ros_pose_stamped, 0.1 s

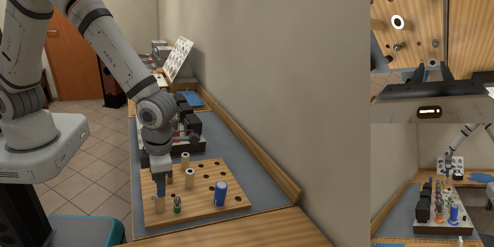R 526 -198 117, 0 0 -100, 26 -96 0, 41. Base. Camera 589 -606 532, 0 88 -48, 100 2 3
pose: {position: {x: 0.5263, y: -0.1981, z: 0.1166}, orientation: {x: 0.991, y: 0.134, z: -0.001, w: 0.000}}
gripper: {position: 0.0409}
base: {forward: 0.0000, left: 0.0000, turn_left: 0.000}

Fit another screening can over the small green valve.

pose: {position: {x: 0.5240, y: -0.2003, z: 0.0976}, orientation: {x: 0.991, y: 0.133, z: -0.002, w: 0.000}}
